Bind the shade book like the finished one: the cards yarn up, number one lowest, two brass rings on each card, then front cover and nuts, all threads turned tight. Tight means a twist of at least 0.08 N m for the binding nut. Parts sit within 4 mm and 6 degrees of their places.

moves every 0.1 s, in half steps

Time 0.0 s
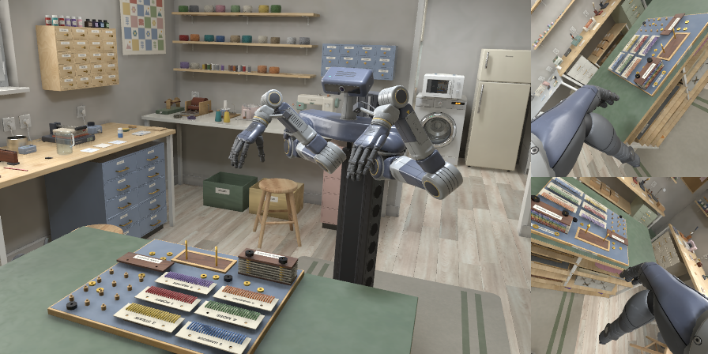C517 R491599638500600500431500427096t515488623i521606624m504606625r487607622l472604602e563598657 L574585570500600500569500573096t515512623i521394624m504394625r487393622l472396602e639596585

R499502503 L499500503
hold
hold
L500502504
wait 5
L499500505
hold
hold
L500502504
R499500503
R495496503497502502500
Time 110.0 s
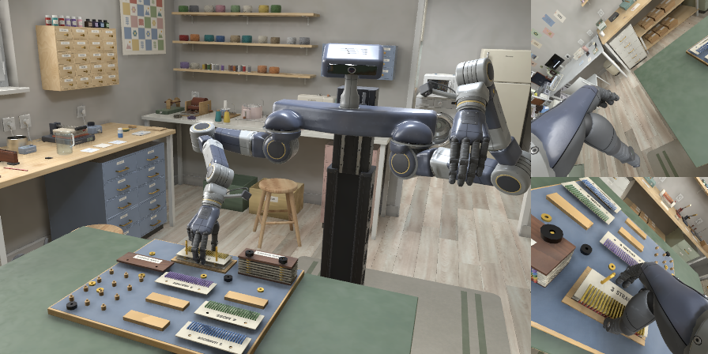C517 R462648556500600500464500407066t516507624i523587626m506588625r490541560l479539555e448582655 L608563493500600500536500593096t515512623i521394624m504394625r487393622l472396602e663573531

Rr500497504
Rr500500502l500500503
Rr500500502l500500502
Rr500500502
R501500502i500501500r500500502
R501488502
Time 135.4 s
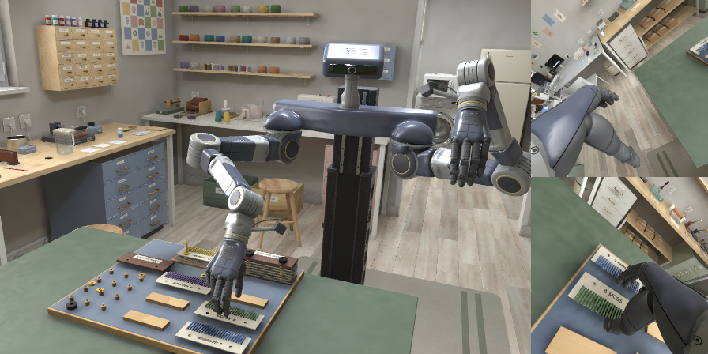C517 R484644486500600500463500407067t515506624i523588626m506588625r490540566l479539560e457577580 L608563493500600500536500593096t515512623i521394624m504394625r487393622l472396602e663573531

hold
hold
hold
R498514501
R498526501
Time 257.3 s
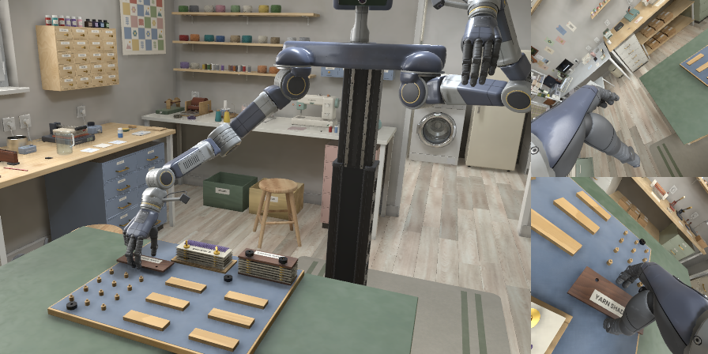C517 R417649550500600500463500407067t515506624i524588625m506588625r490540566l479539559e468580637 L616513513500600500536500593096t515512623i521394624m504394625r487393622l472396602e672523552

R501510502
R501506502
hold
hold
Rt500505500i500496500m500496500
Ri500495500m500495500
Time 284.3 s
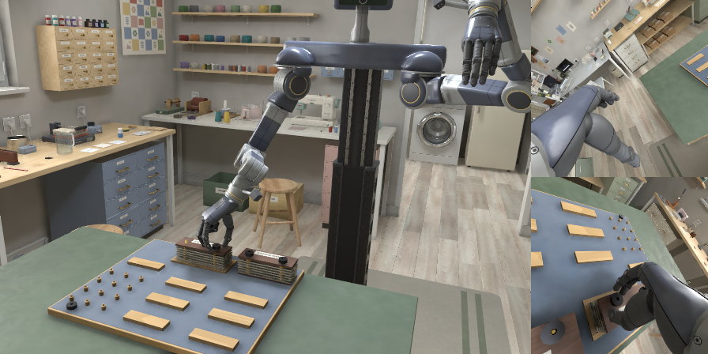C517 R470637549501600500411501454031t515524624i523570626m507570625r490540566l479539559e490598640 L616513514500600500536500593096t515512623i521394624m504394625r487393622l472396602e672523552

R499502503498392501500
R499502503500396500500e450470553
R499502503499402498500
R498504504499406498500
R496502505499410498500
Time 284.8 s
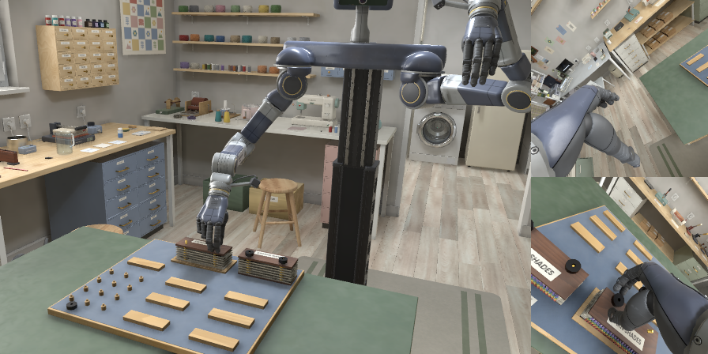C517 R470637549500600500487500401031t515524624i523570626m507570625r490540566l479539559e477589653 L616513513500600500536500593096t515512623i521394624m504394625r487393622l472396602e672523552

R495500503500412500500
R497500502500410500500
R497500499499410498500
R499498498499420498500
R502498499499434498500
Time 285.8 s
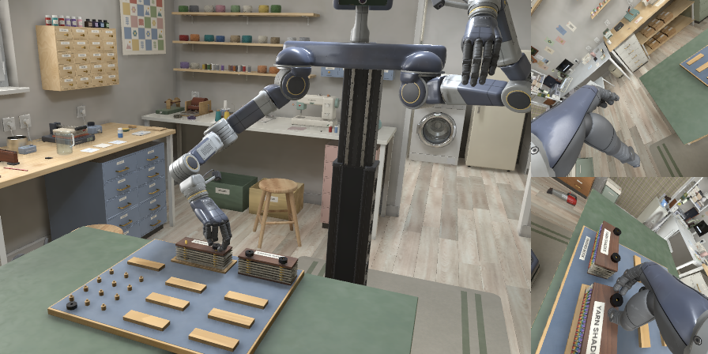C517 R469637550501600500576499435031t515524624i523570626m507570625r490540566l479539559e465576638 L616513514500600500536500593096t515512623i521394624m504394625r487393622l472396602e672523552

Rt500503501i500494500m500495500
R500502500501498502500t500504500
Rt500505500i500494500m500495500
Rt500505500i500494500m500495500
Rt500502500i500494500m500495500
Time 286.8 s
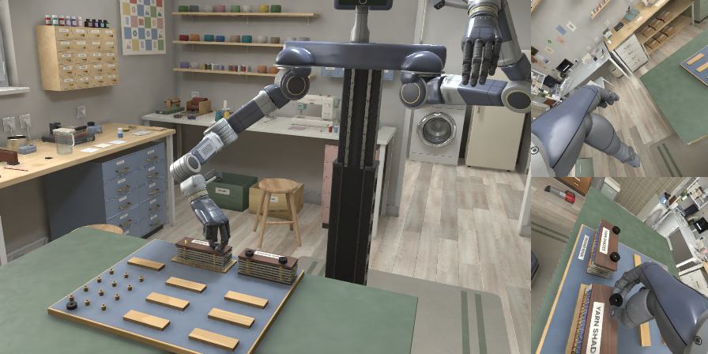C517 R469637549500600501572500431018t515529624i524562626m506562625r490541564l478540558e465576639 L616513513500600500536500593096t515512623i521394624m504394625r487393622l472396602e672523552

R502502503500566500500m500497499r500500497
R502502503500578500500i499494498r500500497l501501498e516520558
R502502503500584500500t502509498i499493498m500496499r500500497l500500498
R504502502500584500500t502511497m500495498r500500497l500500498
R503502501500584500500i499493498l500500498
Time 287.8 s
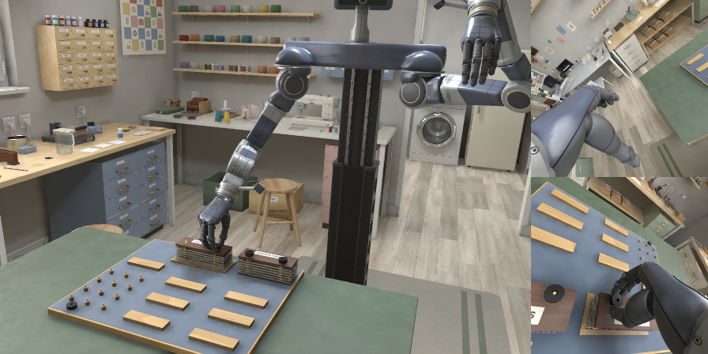C517 R469637549501600500427500432017t514529624i524561625m506562625r490541557l478541552e488597646 L616513513500600500536500593096t515512623i521394624m504394625r487393622l472396602e672523552

R501502502501610502500e507496407
R501502502502610499500t504512497m500495498r500501499l500501499
R501502502502610499500
R501502502503598501500
R503502501503578501500e506470420
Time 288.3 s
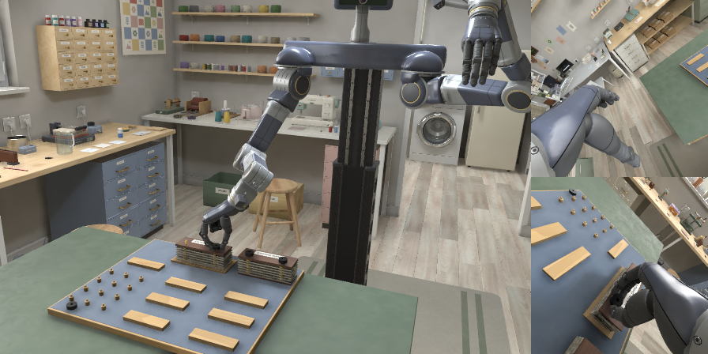C517 R469637549500600499403500524017t515529624i524561625m506562625r490542556l478542551e491593621 L616513513500600500536500593096t515512623i521394624m504394625r487393622l472396602e672523552

R504500502502552499500t502506499i499497499m500498499
R502502503502524499500t500499500i500499500m500499500
Rt500498500i500501500m500501500
Rt500497500i500503500m500503500
R501502502501500497500t500497500i500504500m500504500
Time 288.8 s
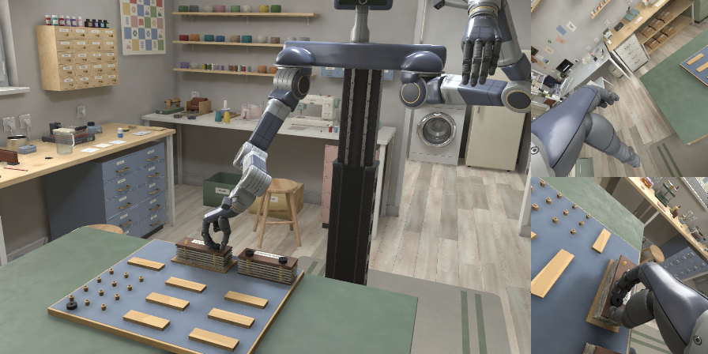C517 R469637549499600500411500546021t515527624i524563626m506564625r490542556l478542551e491591615 L616513513500600500536500593096t515512623i521394624m504394625r487393622l472396602e672523552

R501502502t500496500i500508500m500506500r500499502l500499502
R501500502500486500500t500498500i500506500r500497503
R499500503500462500500r500499506l501498505
R499502505500434500500r500499504l500499503
R499502505500410500500i499500500r500500503l501499505e487522583
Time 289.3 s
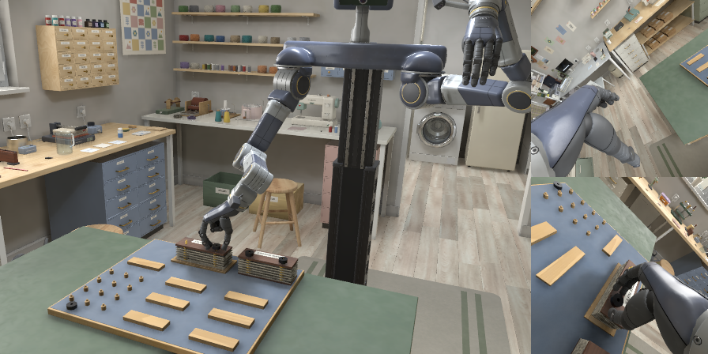C517 R469637549500600500402500520031t514524624i524570626m506570625r490540561l478540555e490594622 L616513513500600500536500593096t515512623i521394624m504394625r487393622l472396602e672523552

R500502504500398500500r500500502l501499504
R502502503500394500500r500500502e495518596
R501502502500392500500r500500502l500500502
R499502503500392500500r500500502l500500501e480494580
R499502503497394499500r500500502
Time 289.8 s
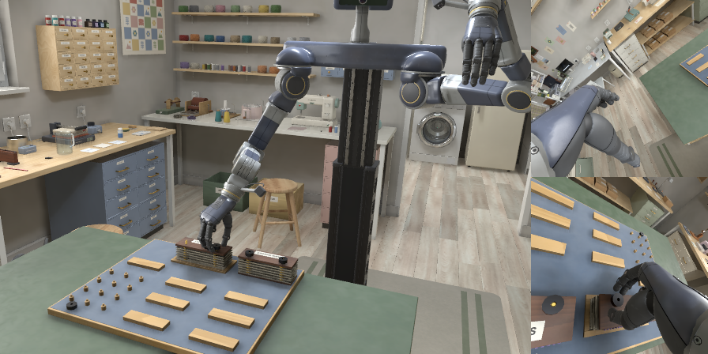C517 R470637549500600501430501428031t514524624i523570626m506570625r490540564l479539559e488597647 L616513513500600500536500593096t515512623i521394624m504394625r487393622l472396602e672523552

R498502504497400499500e436456545
R498502504500406500500
R496504505502410499500
R495502503501412497500
R495500503499414498500
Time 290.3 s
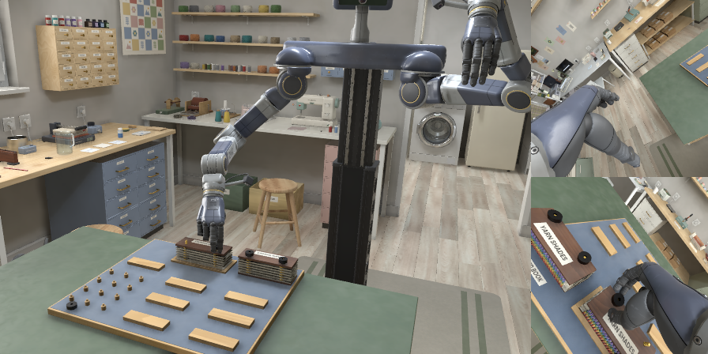C517 R470637550500600501512501401031t514524624i523570626m506570625r490540566l479539559e470582652 L616513513500600500536500593096t515512623i521394624m504394625r487393622l472396602e672523552

R497498499499414498500
R499498498499416498500
R500498500499426498500
R500498500497444499500
R500500500498470501500
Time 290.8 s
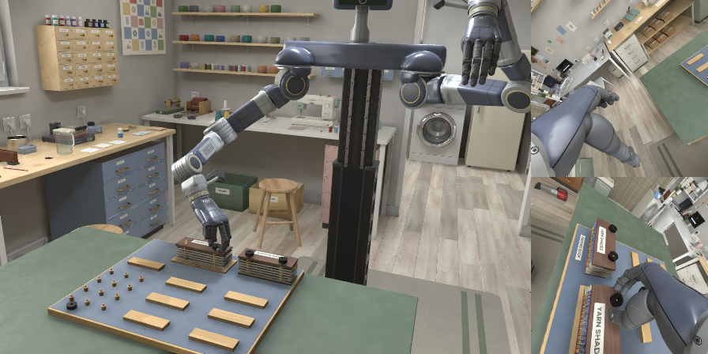C517 R469637549500600500573499432031t514524624i523570626m506570625r490540566l479539559e464575639 L616513513500600500536500593096t515512623i521394624m504394625r487393622l472396602e672523552

R501500502
hold
R500500504500500500500
R499502503t501505500i500494500m500495500
hold
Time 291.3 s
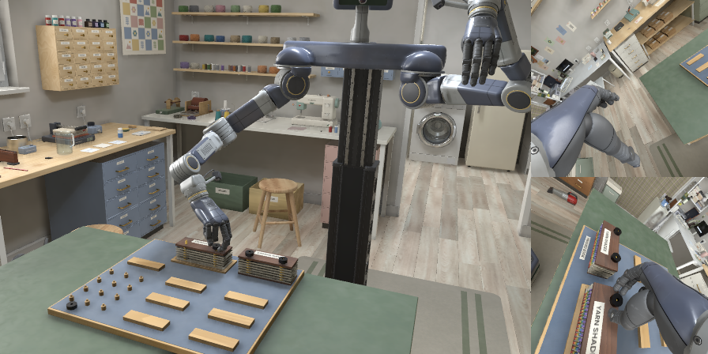C517 R469637549500600500576500435029t515525624i523569626m506569625r490540566l479539559e464575638 L616513514500600500536500593096t515512623i521394624m504394625r487393622l472396602e672523552

R501502502t500505500i500494500m500495500
R500502504500498500500t500504500i500494500m500495500
Rt500504500i500494500m500495500
Rt500500499i500498500m500499500
Rt501504499i500498499m500498499
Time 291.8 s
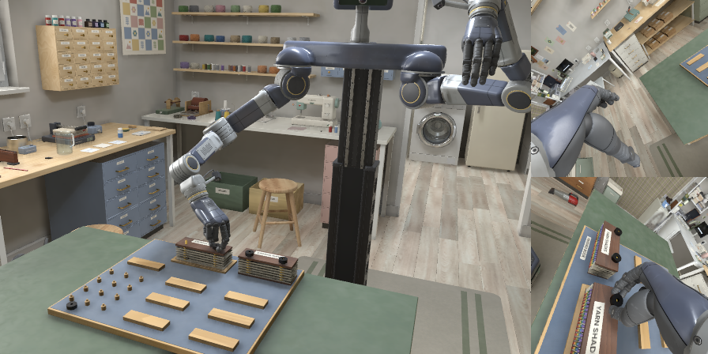C517 R469637549500600500577500436019t515529624i524562626m506564626r490540566l479539559e464575638 L616513513500600500536500593096t515512623i521394624m504394625r487393622l472396602e672523552

R499502503500502500500t501509497i499496498m500496498r500500497l500500497
R499502503500510500500t501508498m500496498l501500497
R499500503500530500500t501508498m500495498r500500497e499504526
R499502503500554500500i499495499r500500497l501501498
R502502503500572500500l500500498e520528556
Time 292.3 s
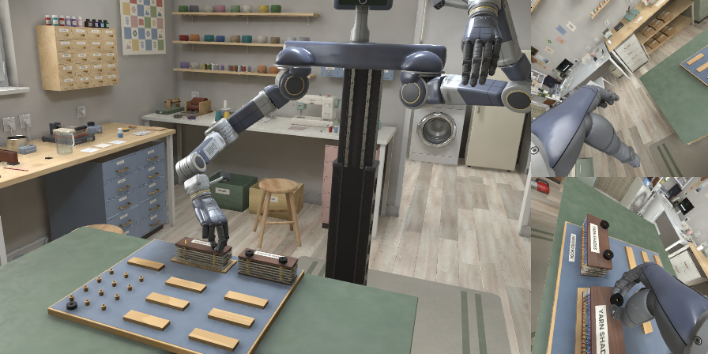C517 R469637550500600500555500416017t515530624i524561626m507564625r490540562l479540556e465577644 L616513513500600500536500593096t515512623i521394624m504394625r487393622l472396602e672523552

R502502503501584502500r500500497l500500498e535540554
R501502502500588500500t501509498i499495498r500500497l500500498
R503502501500590500500t501510498i499494498m499494498l500501498
R503502501500590500500t501511497r500501498l500501498
R500502500500594500500t502511497l500501498
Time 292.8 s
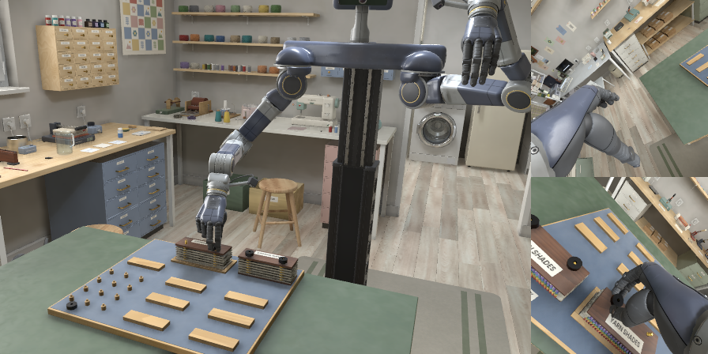C517 R469637550500600500475500403017t514530624i523561625m506563625r490540558l479541553e477589653 L616513513500600500536500593096t515512623i521394624m504394625r487393622l472396602e672523552

R500502500500598500500r500501498
R500502500501604502500r499501499l500501499
R501502502501608502500e533520431
R501502502500608500500
R499502503500608500500r500502499
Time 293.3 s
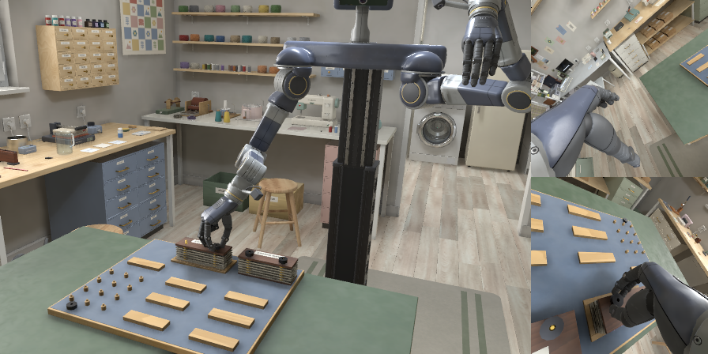C517 R469637549501600499405500467017t515530624i524561625m506563625r490541557l478542551e491598640 L616513513500600500536500593096t515512623i521394624m504394625r487393622l472396602e671523552

R499502503503608501500e495474394
R501502502503602501500
R501500502502584499500
R501500502500558500500t501507498i500496499m500496499
R501502502500530500500t500502500i500499500m500499500
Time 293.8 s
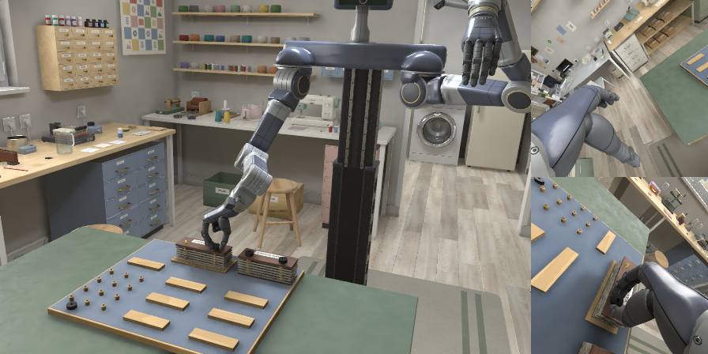C517 R469637549500600500409500541017t515530624i524561626m506564625r490543556l478542551e492592617 L616513513500600500536500593096t515512623i521394624m504394625r487393622l472396602e672523552

Rt500499500i500501500m500501500
Rt500497500i499502500m500502500
Rt500496500i499504500m500503500
Rt500495500i500507500m500505500r500499501l500500501
R499502503500492500500i500508499r500498504l501498503
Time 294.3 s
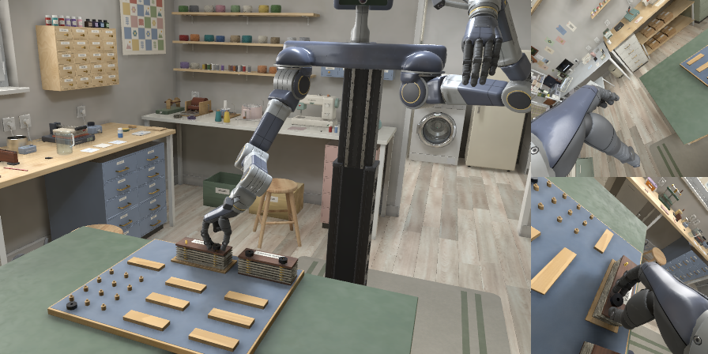C517 R469637549500600500409500542028t515525624i523567626m506568626r490542557l478542552e492592616 L616513513500600500536500593096t515512623i521394624m504394625r487393622l472396602e672523552

R499500503500470500500i500505500r500499503l501497504
R499500503500444500500i500501500r500499506l500499503e485514549
R500502504500418500500r500499505l501498503
R500504504500402500500r500500504l500500502e493524593
R500502504499394498500r500500502
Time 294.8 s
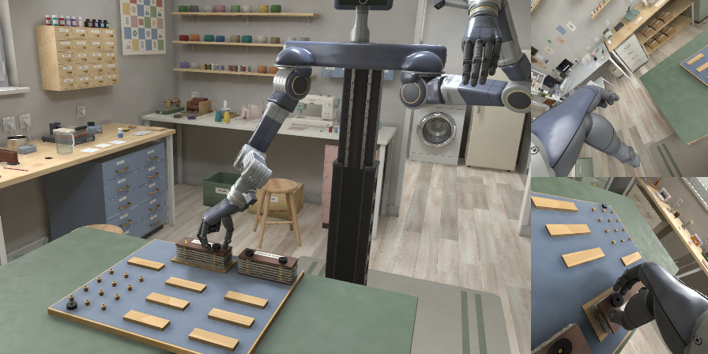C517 R470637549500600500403500474031t515524624i524570626m506570626r490541564l479539557e490597632 L616513513500600500536500593096t515512623i521394624m504394625r487393622l472396602e672523552

R500500504499392498500r500500502l500500502e501512591
R499500503498394501500
R498502501498396501500r500500502e464482561
R499502503500398500500r500500501l500500501
R498502504500402500500
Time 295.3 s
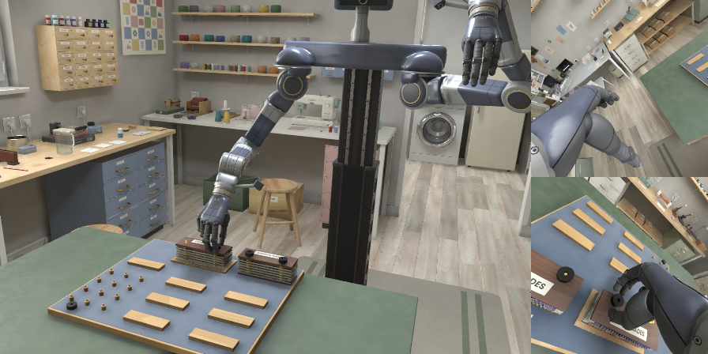C517 R470637549500600501468500405031t515524624i524570626m506570626r490540566l478538559e484595651 L616513513500600500536500593096t515512623i521394624m504394625r487393622l472396602e671523552

R496504505499406498500
R496502505499410498500
R495500503499410498500
R498500501502408499500
R499498498500412500500
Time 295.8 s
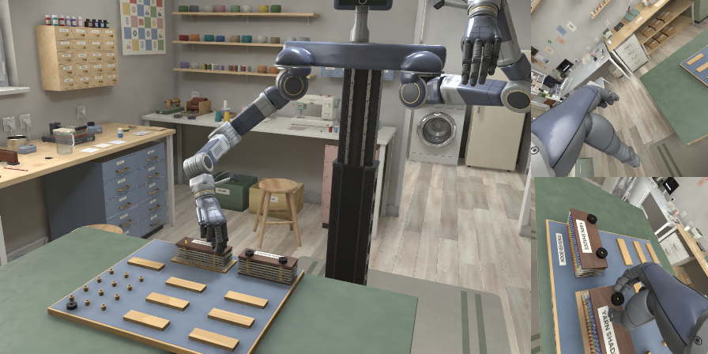C517 R469637550499600501551501414031t515524624i524570626m506570626r490540566l478539559e467580648 L616513513500600500536500593096t515512623i521394624m504394625r487393622l472396602e671523552

R501498497499426498500
R500498500499446498500
R501498502497472499500e491482473
hold
hold
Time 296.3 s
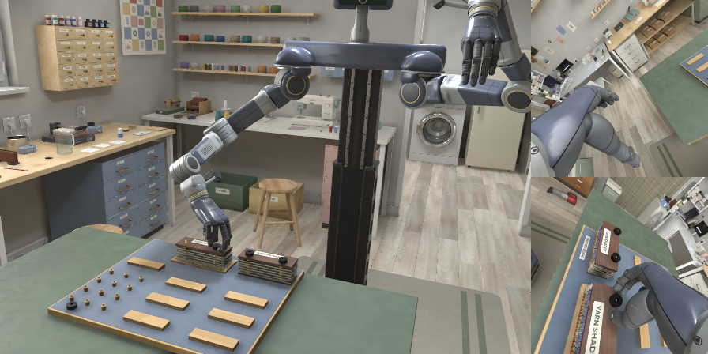C517 R469637549500600499576499435031t515524624i524570626m506570626r490540566l478539559e464575638 L616513513500600500536500593096t515512623i521394624m504394625r487393622l472396602e672523552

hold
R499502503500490500500
R499502503500480500500
R501502502501476502500
R501502502501478502500t500504500i500495500m500495500
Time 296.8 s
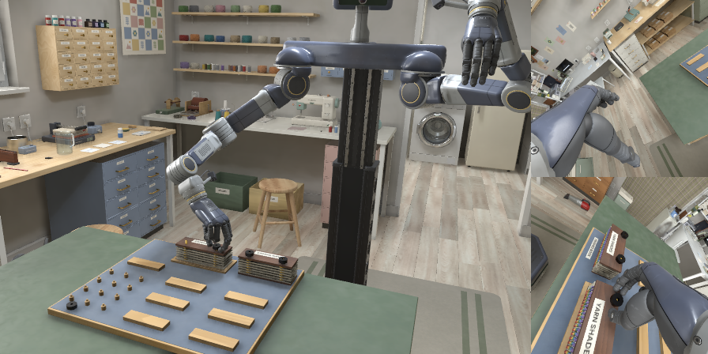C517 R469637550500600500585500447031t515524624i524570626m506570626r490540566l478539559e464574634 L616513513500600500536500593096t515512623i521394624m504394625r487393622l472396602e672523552

R501500502500486500500t500505500i500494500m500494500
Ri500494500m500494500
R499502503500498500500t500504500i500494500m500494500
R499502503t500504500i500494500m500494500
Rt500501500i500496500m500499499
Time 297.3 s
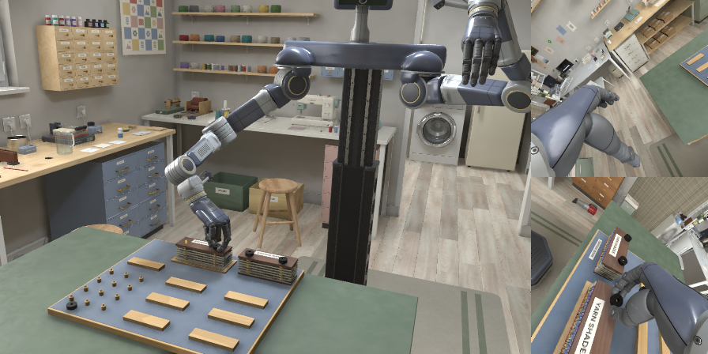C517 R469637549500600500587500451018t515529625i524561626m506563627r490540566l478539559e464573632 L616513513500600500536500593096t515512623i521394624m504394625r487393622l472396602e672523552

Rt501503499i500498499m500497498
R498502504500502500500t501508497i499497498m500495497r500500497l501501498
R499502503500506500500t501508498m500495498l501501497
R499502503500526500500r500500497
R499500503500550500500i499496499r500500497l501501498
R500502504500574500500r500500497l501501498e508522568
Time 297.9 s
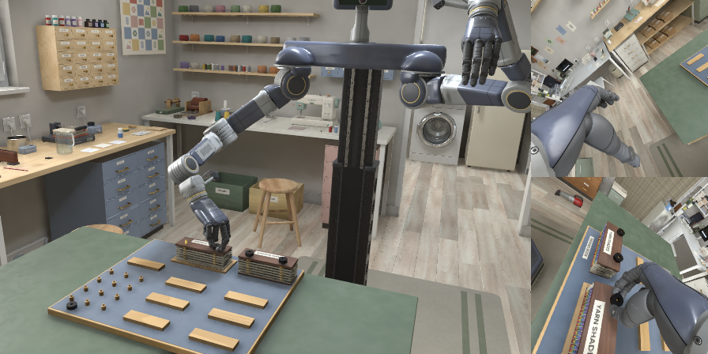C517 R469637550500600500576500435017t515530624i524562625m506563625r490541562l479540556e465576638 L616513513500600500536500593096t515512623i521394624m504394625r487393622l472396602e672523552

R500502504500590500500t501507498m500495498l500500498
R502502503500592500500t501508498i499495499m500494498r500500497l500500498
R501502502500588500500t501509497i499494498l500500498
R503502501500586500500r500501497l500501498
R503502501500588500500l500501498
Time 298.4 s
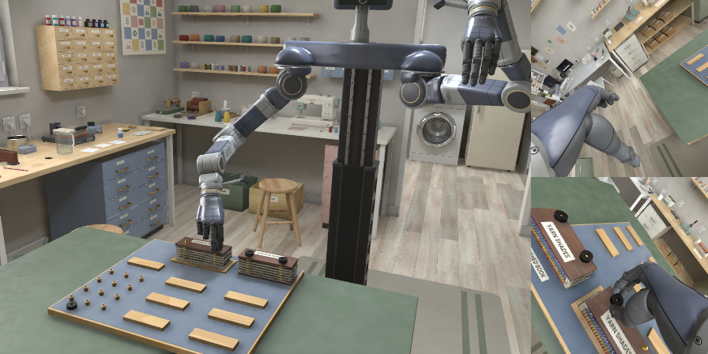C517 R469637550500600500503500400017t514530624i524561625m506563625r490541558l479540553e472584653 L616513513500600500536500593096t515512623i521394624m504394625r487393622l472396602e672523552

R503502501500590500500
R501502502500596500500r499501498l500501499
R501502502501604502500e565546452
R501502502501608502500
R501502502501608502500e517506415
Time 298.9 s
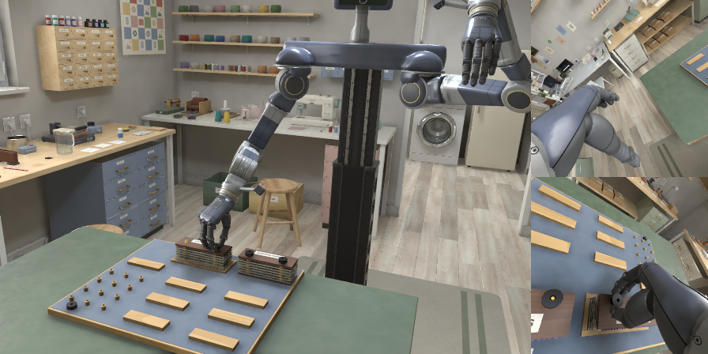C517 R469637549500600499422500438017t514530624i524561625m506563625r490542556l478542551e489598645 L616513513500600500536500593096t515512623i521394624m504394625r487393622l472396602e672523552

R501502502502608499500
R501502502502606499500
R502500503503590501500e498474408
R504500502503570501500t502508498i499497499m500495498r500501500
R501500502500540500500t501503500i500499500m500498500
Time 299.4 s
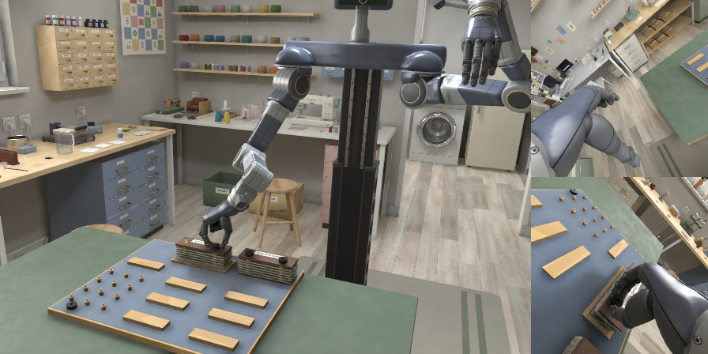C517 R469637549500600500402500521017t514530624i524561625m506563625r490542556l478542551e490594622 L616513513500600500536500593096t515512623i521394624m504394625r487393622l472396602e672523552

R502500503500514500500t500499500i500501500m500501500r500499500
Rt500498500i500502500m500502500r500499500
Rt500497500i500503500m500503500
Rt500496500i500504500m500504500
R500502500500496500500i500506500m500505500r500499502l500500502
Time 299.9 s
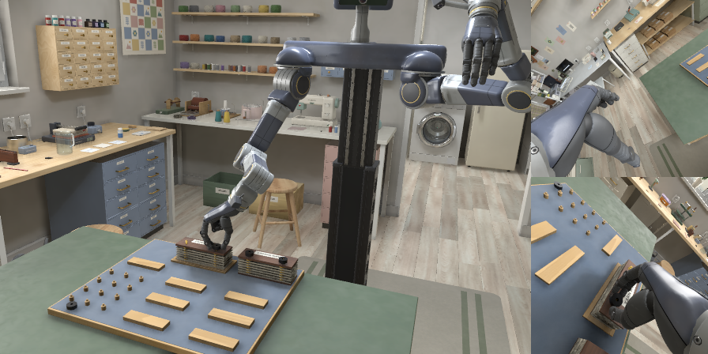C517 R470637549500600500404500527024t514527624i524565625m506566626r490541556l478542551e491593621 L616513513500600500536500593096t515512623i521394624m504394625r487393622l472396602e672523552

R498502501500476500500r500499506l500499503
R499502503500452500500r500500505
R500502504500426500500t501499501r500500503l501498505e490516569
R500502504500404500500r500500502
R500502504499396498500r500500502l500500503e497514593
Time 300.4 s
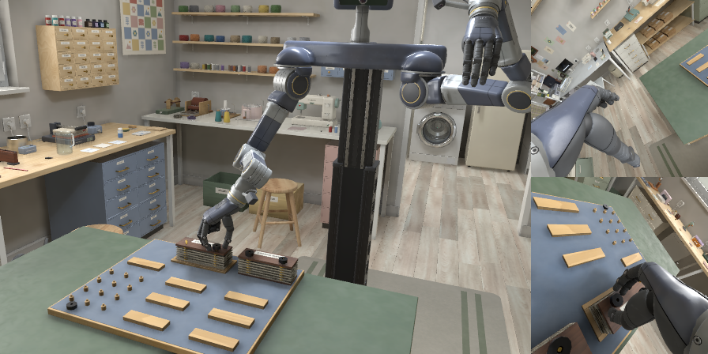C517 R469637549500600500404500473031t515524625i524570625m506570626r490541562l479540557e490597635 L616513513500600500536500593096t515512623i521394624m504394625r487393622l472396602e672523552

R500502504499394498500r500500502l500500502
R499502503500392500500r500500502e475488571
R500502500498392501500r500500502l501499502
R499502503498398501500r500500502e422446537
R498502504499404498500
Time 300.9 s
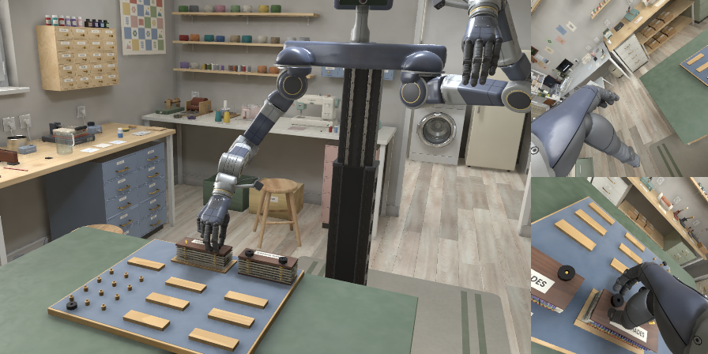C517 R470637549499600500470500404031t515524625i524570625m506570626r490541565l479539559e480592653 L616513513500600500536500593096t515512623i521394624m504394625r487393622l472396602e672523552

R496502505501408497500
R495500503501412497500
R497500502500414500500
R500498500499408498500
R500498500499404498500
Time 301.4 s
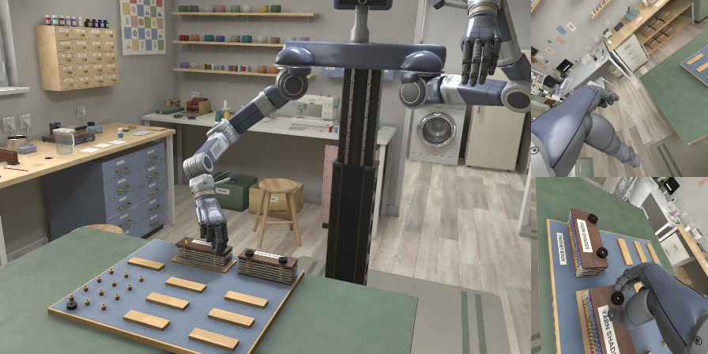C517 R469638550500600501552501415031t515524625i524570625m506570626r490541566l479539560e465577646 L616513513500600500536500593096t515512623i521394624m504394625r487393622l472396602e672523552

R501498497497416499500
R502498499497434499500
R501498502500462500500
hold
R499502503500498500500
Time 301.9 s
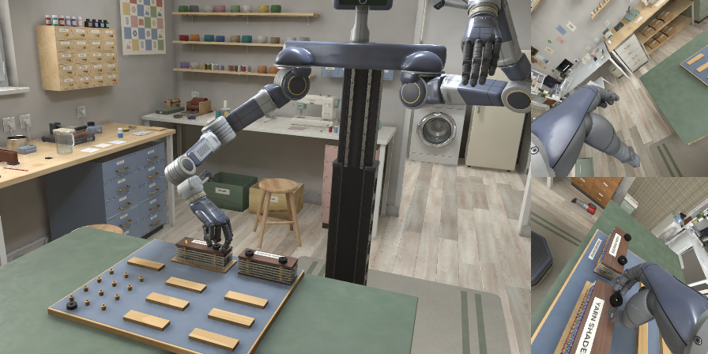C517 R469637550500600500587500450031t515524625i524570625m506570626r490541566l479539560e463573632 L616513513500600500536500593096t515512623i521394624m504394625r487393622l472396602e672523552

R499502503
hold
hold
R501502502500490500500
R501502502500478500500
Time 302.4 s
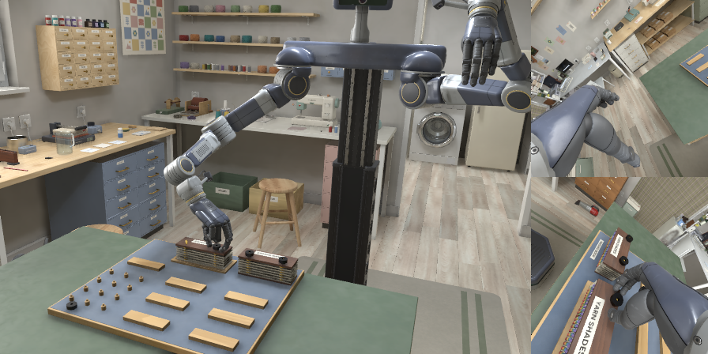C517 R469637550501600500589500455031t515524625i524570625m506570626r490541566l479539560e464573631 L616513513500600500536500593096t515512623i521394624m504394625r487393622l472396602e672523552

R501500502500472500500
R501500502500472500500t500505500i500496500m500496500
R501500502498482501500t500506500i500495500m500494500
Rt500506500i500495500m500494500
R501502502500498500500t500506500i500495500m500494500
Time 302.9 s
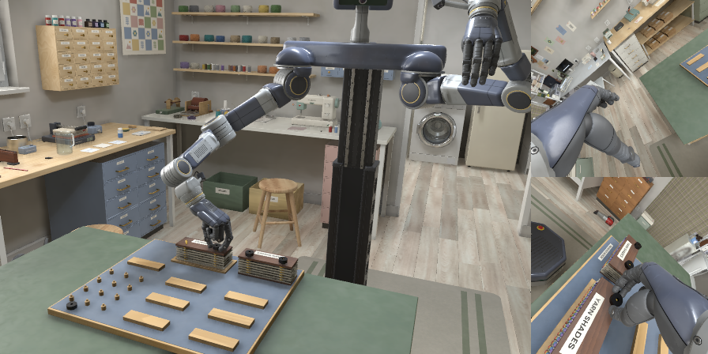C517 R469637550500600499595500470020t515529625i524565625m506564626r490541566l479539560e464571626 L616513513500600500536500593096t515512623i521394624m504394625r487393622l472396602e672523552

Rt500506500i500495500m500494500
Rt500501499i500494500m500499499
R499502503t500505498i499498499m500497498
R499502503500502500500t501510497i499497499m500496498r500500498l500500498
R499502503500504500500t501512497m500495498r500500497
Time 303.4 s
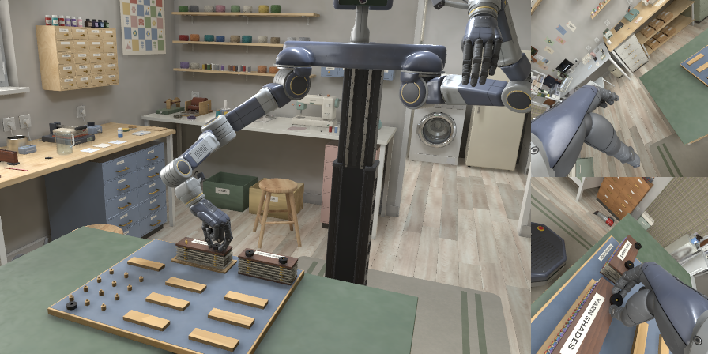C517 R469637550500600500595500470018t515530625i524563626m506563626r490541565l479539559e464570625 L616513513500600500536500593096t515512623i521394624m504394625r487393622l472396602e672523552

R501500502500524500500t501510497l501500497e494502525
R501500502500548500500i499496499r500500497
R500502504500576500500r500500497l501501497
R500502504501596502500t501509498i499496498e507532594
R502502503500598500500t501509498i499495498m500494498r500500497l500500498
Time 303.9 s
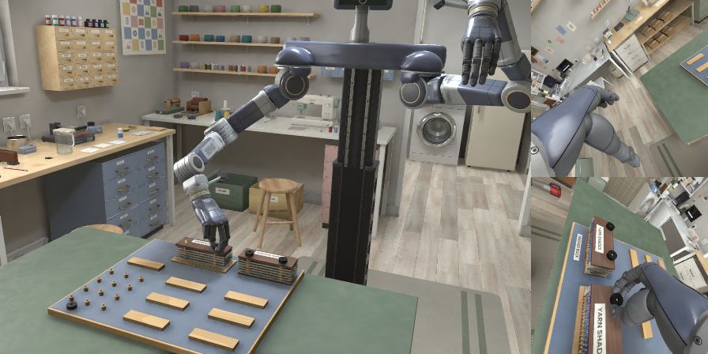C517 R469637550500600501559501420017t515531624i524563625m506563626r490540561l479540555e464576641 L616513513500600500536500593096t515512623i521394624m504394625r487393622l472396602e672523552

R502502503500592500500t501511498l500500498e535544566
R501502502500590500500t502512497m500493498r500501497l500500498
R503502501500590500500t503513497i499495499l500501498
R503502501500590500500m499493497r500501498l500501498
R503502501500594500500r500501498
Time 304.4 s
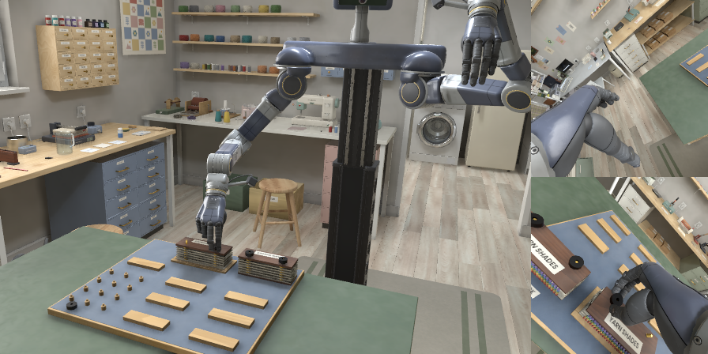C517 R470637550501600500478500402017t515531625i524563626m506563626r490541557l479541552e476588654 L616513513500600500536500593096t515512623i521394624m504394625r487393622l472396602e672523552

R503502501501598502500i499494498l500501499
R500502500501602502500
R500502500501606502500r499501499e540524434
R501502502503608501500
R501502502503608501500e497488406
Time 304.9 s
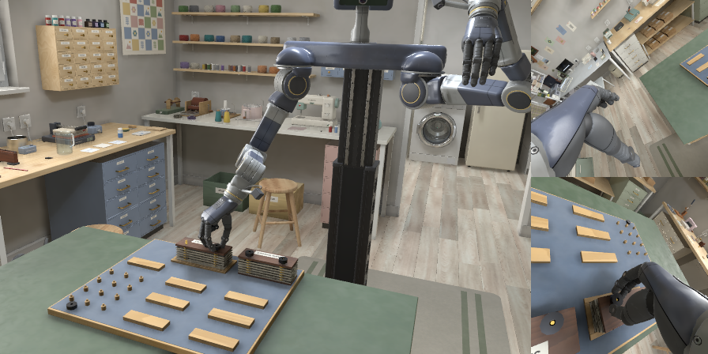C517 R470637549501600499407501463016t515531625i524562625m506563625r490542556l478541551e491598641 L616513513500600500536500593096t515512623i521394624m504394625r487393622l472396602e671523552

R501502502501592502500
R501502502501568502500t501510497i499496499m500495498
R500502504503540501500t500504499i499498499m500498499
R500502504503516501500t500499500i500501500m500501500
Rt500498500i500502500m500502500
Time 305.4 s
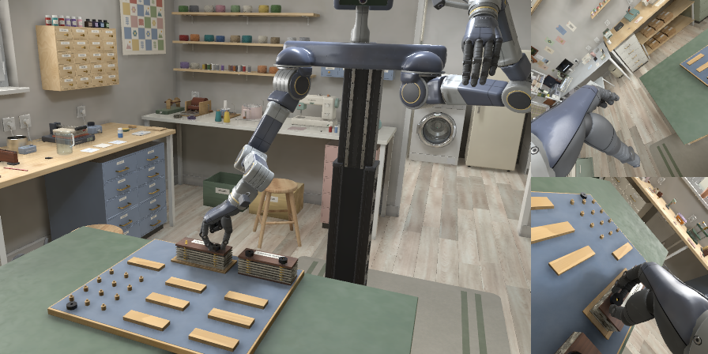C517 R470637549500600499400500507019t515530625i524564625m506564626r490542556l478541551e491595626 L616513513500600500536500593096t515512623i521394624m504394625r487393622l472396602e672523552

Rt500497500i500503500m500503500
Rt500496500i500504500m500504500
R499502503500496500500t500494500i500506500m500505500r500498503l500499503
R501500502500476500500i499504500r500498506
R501500502500452500500r500499505l501498506e493508544
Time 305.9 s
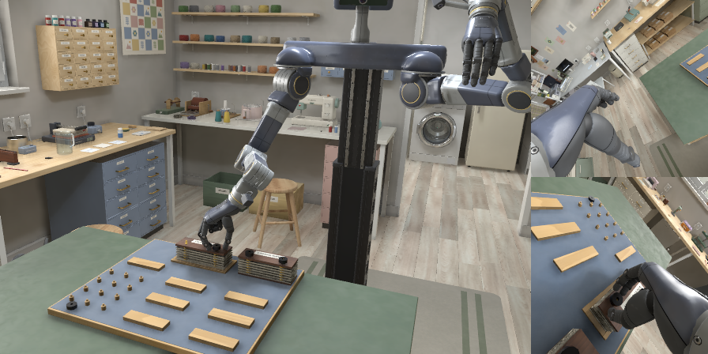C517 R470637549500600500400500494031t515524625i524570625m506570626r490540560l478540554e491596628 L616513513500600500536500593096t515512623i521394624m504394625r487393622l472396602e672523552

R499502503500424500500m501500500r500500503
R498502504500404500500r500500502l500500503e499512584
R500502504499394498500r500500502l500500502
R500502504499392498500r500500502e477490570
R499500503498396501500r500500502
